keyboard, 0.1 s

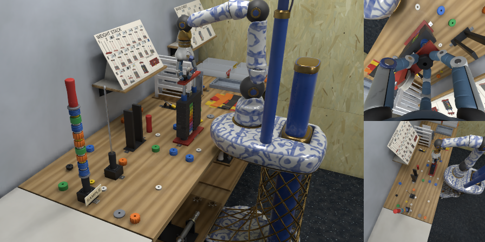R 12 593 1601, 0 100 0, -98 0 19, 26, tips 0 -20 145, 22 7 146, -14 15 145. Base. Camera 955, 0 46 89, 100 0 0

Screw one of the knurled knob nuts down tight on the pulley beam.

> e1 x15 index -1 1 -1 middle -1 -1 0
